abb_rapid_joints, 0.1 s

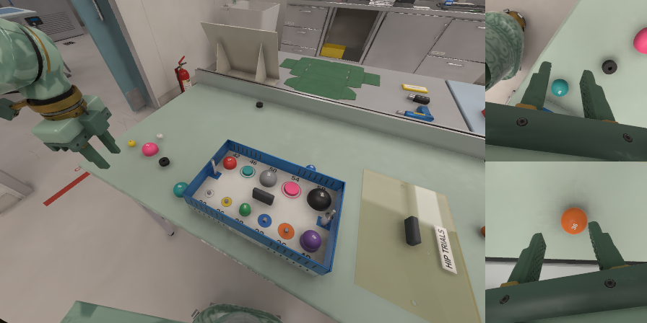R joints 122 91 -115 92 -122 101 -116, 410 -580 58, -1 0 -100, 100 -8 -1, 52. L joints 104 78 -77 124 141 -125 6, 411 353 162, 1 0 -100, 100 8 1, 36. Torso joints 227. Base. Camera 192 11 456, 64 9 -76, 14 -99 0
T_ROB_R: MoveAbsJ [121.7,91.1,-115.1,91.9,-122.0,101.0,-116.0], vmax, fine, tool0;
T_ROB_R: g_MoveTo 52.2;
T_ROB_L: MoveAbsJ [103.9,77.6,-77.3,124.1,141.5,-125.3,5.7], vmax, fine, tool0;
T_ROB_L: g_MoveTo 36.0;
Set_torso [226.6];
Set_base [0.0,0.0,0.0];

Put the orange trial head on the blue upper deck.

T_ROB_R: MoveAbsJ [120.7,89.6,-115.8,90.4,-120.4,98.7,-115.1], vmax, fine, tool0;
T_ROB_L: MoveAbsJ [103.9,77.6,-77.4,124.0,141.5,-125.3,5.6], vmax, fine, tool0;
Set_base [0.1,0.0,0.0];
